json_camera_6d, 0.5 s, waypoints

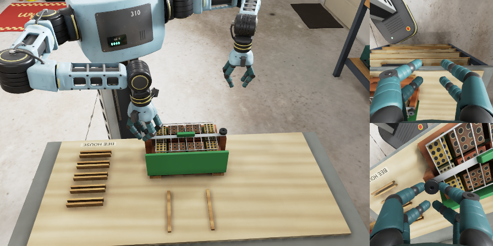R -128 35 975, -1 74 67, 91 28 -31, 19, tips 19 -17 131, 19 18 131, -19 9 127, -19 -9 127. L 196 -156 1130, 0 74 68, 100 -2 3, 32, tips 18 24 131, 19 -24 131, -19 -24 131, -19 24 131. Base. Camera 1681, 0 -74 -67
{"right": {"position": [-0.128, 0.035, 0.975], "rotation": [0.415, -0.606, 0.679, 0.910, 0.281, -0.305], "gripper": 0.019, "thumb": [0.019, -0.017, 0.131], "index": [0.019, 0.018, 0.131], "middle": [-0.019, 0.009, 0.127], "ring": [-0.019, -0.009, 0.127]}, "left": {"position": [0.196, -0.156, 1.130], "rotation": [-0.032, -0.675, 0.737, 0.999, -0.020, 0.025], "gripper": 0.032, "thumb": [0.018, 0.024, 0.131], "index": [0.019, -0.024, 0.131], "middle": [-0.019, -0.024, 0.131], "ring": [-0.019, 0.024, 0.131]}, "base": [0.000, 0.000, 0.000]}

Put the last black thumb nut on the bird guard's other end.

{"right": {"position": [-0.128, 0.040, 0.980], "rotation": [0.416, -0.613, 0.672, 0.909, 0.277, -0.310], "gripper": 0.004, "thumb": [0.019, -0.010, 0.128], "index": [0.019, 0.007, 0.127], "middle": [-0.019, 0.009, 0.127], "ring": [-0.019, -0.009, 0.127]}, "left": {"position": [0.196, -0.155, 1.129], "rotation": [-0.022, -0.672, 0.740, 1.000, -0.012, 0.019], "gripper": 0.032, "thumb": [0.018, 0.024, 0.131], "index": [0.019, -0.024, 0.131], "middle": [-0.019, -0.023, 0.131], "ring": [-0.019, 0.024, 0.131]}, "base": [0.000, 0.000, 0.000]}
